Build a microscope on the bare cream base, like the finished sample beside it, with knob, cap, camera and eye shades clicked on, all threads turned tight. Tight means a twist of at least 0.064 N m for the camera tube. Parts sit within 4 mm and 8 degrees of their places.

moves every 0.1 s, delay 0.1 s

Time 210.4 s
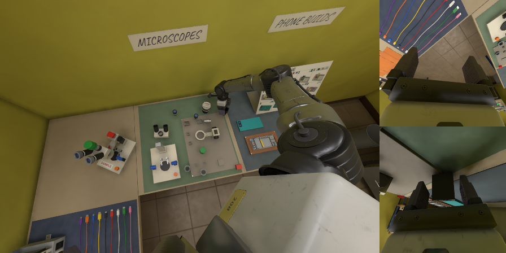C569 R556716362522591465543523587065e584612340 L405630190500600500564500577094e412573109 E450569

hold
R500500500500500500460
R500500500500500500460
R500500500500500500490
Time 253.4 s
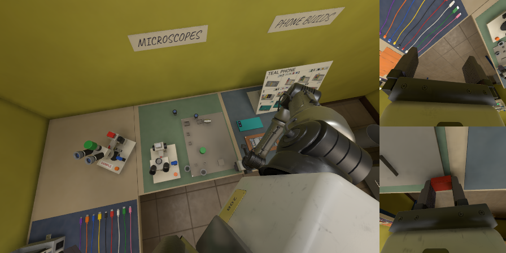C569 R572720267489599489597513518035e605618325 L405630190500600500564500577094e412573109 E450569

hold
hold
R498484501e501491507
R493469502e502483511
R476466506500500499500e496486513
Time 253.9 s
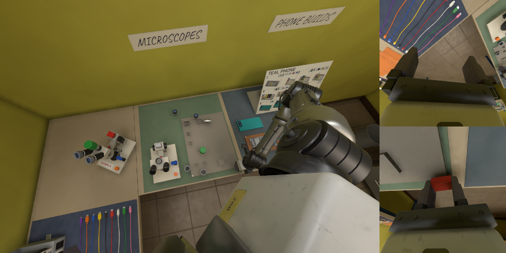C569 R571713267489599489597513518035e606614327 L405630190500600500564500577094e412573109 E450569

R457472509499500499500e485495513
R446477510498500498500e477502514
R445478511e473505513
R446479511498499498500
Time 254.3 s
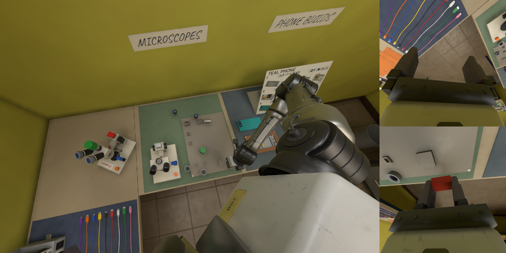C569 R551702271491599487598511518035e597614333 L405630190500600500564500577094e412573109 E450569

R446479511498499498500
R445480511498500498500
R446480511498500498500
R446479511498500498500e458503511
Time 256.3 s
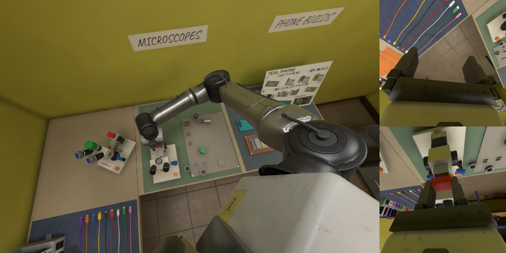C569 R455675291505597477598500520035e526615336 L405631190500600500564500577094e412573109 E450569

hold
hold
R500503501500501501500
R500505501
R501506501
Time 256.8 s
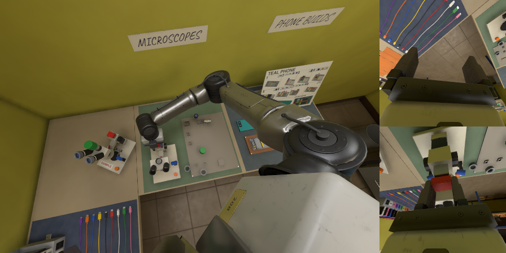C569 R455676291504597477598501519035e526615336 L405631190500600500564500577094e412573109 E450569

R500505500
R500504500
R500504500
hold
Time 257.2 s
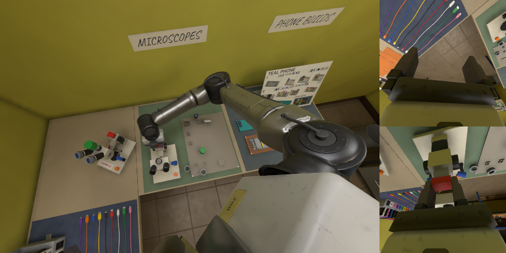C569 R455678291504597476598501519035e526616335 L405631190500600500564500577094e412573109 E450569

hold
hold
R500503500
R500507500
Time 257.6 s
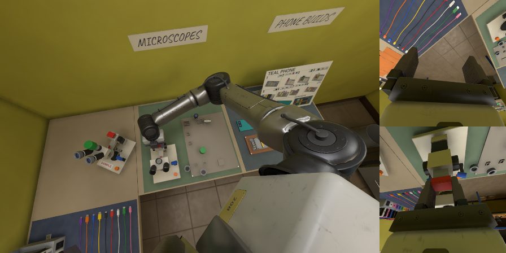C569 R455679291504597476598501519035e526617335 L405631190500600500564500577094e412573109 E450569

R500508500
R500508499e498501499
R500512499
R501514499
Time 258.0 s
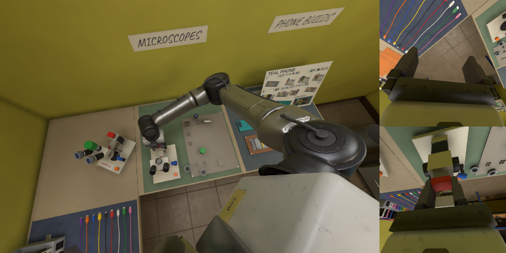C569 R455680291504597476598500519035e526616335 L405631190500600500564500577094e412573109 E450569

R501514499
hold
hold
R501507499
R501501500
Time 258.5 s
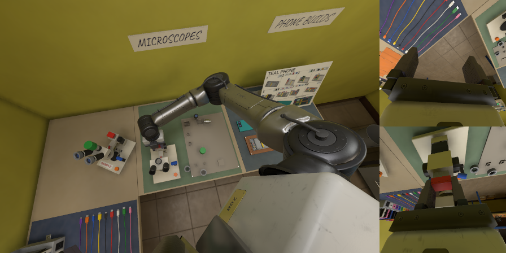C569 R455680291504597476598500519035e526616335 L405631190500600500564500577094e412573109 E450569

R501499500
R500498500
hold
hold
R500498501500500500519
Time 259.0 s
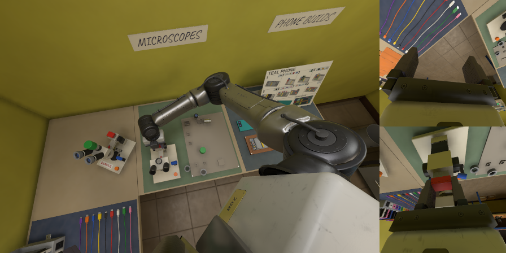C569 R455680291504597477598501519035e526616335 L405630190500600500564500577094e412573109 E450569

hold
hold
hold
hold
hold
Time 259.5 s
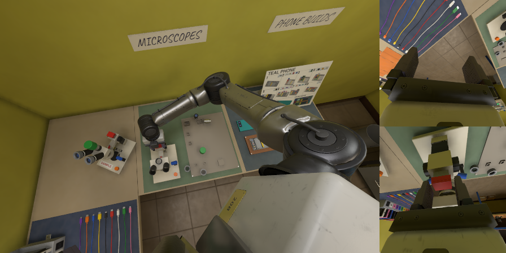C569 R455679291504597477598501519054e526616335 L405630190500600500564500577094e412573109 E450569

hold
hold
R500485502500497500500
R502471506499494500500
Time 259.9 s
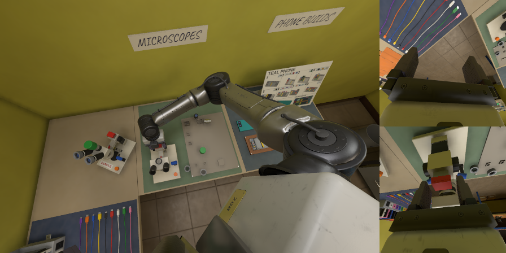C569 R456677291504597477598501521054e526615336 L405630190500600500564500577094e412573110 E450569

R516477518498488500500
R534495528497482499500e527486518
R546512533497477498500
R547521534496474497500
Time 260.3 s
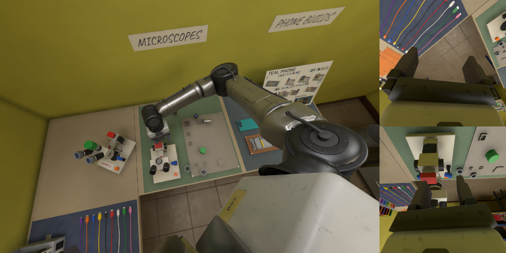C569 R467673301511596475590501544054e536609343 L405630190500600500564500577094e412573109 E450569

R546526533496472497500
R546527533496470497500
R546527534497469496500
R546528535497469495500e518496504
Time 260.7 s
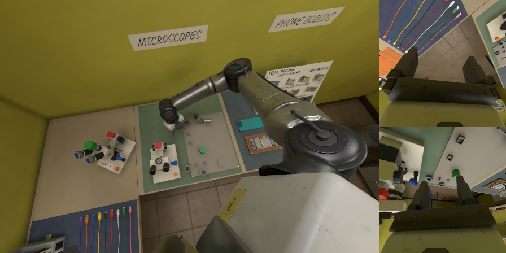C569 R487684316526594478563501577054e548609345 L405630190500600500564500577094e412573109 E450569

R546527534498470495500e517496503
R546527535498471496500e517497502
R546527535499472496500e517497502
R544527534499474496500
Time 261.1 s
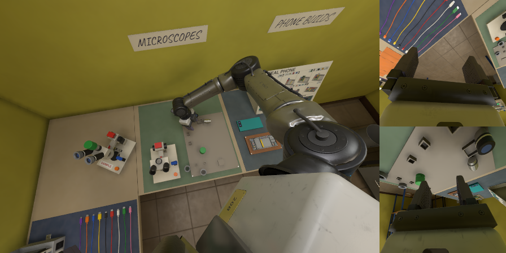C569 R507697331540591489526500597054e555607346 L405630190500600500564500577094e412573109 E450569

R539524530500478496500
R535522526500483497500
R526519519500488498500
R519516512500493499500
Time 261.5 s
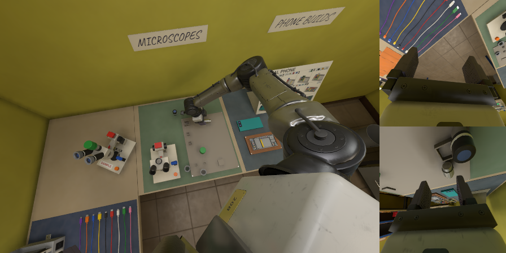C569 R522706342545589500499500600054e560609346 L405630190500600500564500577094e412573109 E450569

R509510505
R503504502501499500500
hold
hold
